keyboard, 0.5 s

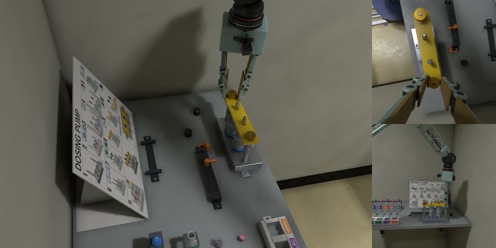R 171 716 824, 0 100 0, -99 0 11, 37. Base. Camera 885, 3 73 68, 100 -4 0

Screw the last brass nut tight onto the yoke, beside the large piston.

> a1 q43
